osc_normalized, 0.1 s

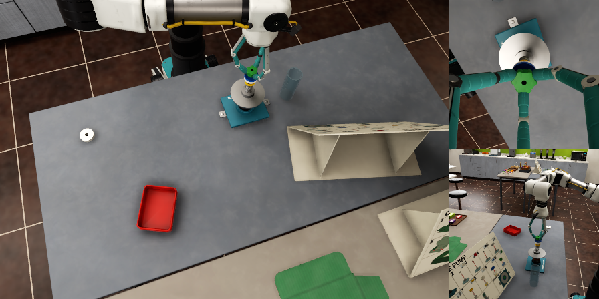R 488 22 1038, 0 0 -100, 53 -85 0, 22, tips 0 -18 199, 15 9 199, -15 8 199. Base. Camera 934 -310 1791, -32 19 -93, 43 90 4

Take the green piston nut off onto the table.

[0.001, -0.001, -0.005, 0.002, -0.001, 0.320, 0.92, 0.000, 0.000, 0.000, 0.000, 0.000, 0.000, 0.000, 0.000, 0.000, 0.000, 0.000, 0.000]
